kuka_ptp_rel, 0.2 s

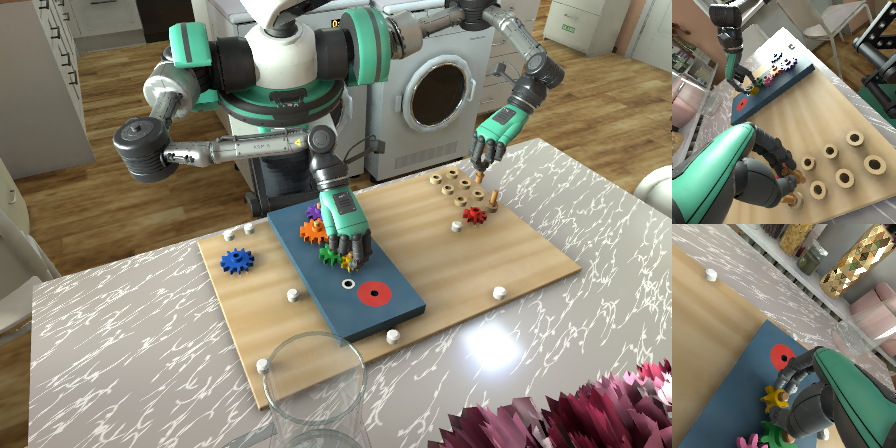R joints 97 23 -81 100 50 -83 68, 574 29 837, -1 -1 -100, 99 14 -1, 20, tips 15 29 124, 24 63 125, 6 64 125, -10 43 56, -22 42 51. L joints 42 108 -30 108 140 -69 -75, 419 381 883, 0 0 -100, -27 96 0, 3, tips 16 -37 124, 24 -55 125, 6 -54 125, -10 -40 59, -21 -40 53. Torso joints 135. Base. Camera 1172 -166 1447, -74 20 -65, 27 96 0

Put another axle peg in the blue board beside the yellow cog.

R: PTP_REL {A1 0.35, A2 -0.24, A3 0.33, A4 -0.08, A5 0.33, A6 -0.46, A7 -0.13}
R: GRIP(27.0)
R: SET_thumb({thumb_x 0.0, thumb_y -2.8, thumb_z -0.2})
R: SET_index({index_x 0.0, index_y 3.4, index_z 0.0})
R: SET_middle({middle_x 0.0, middle_y 1.5, middle_z 0.0})
L: PTP_REL {A1 -3.46, A2 -3.54, A3 7.67, A4 1.12, A5 -3.48, A6 0.02, A7 7.44}
L: GRIP(0.0)
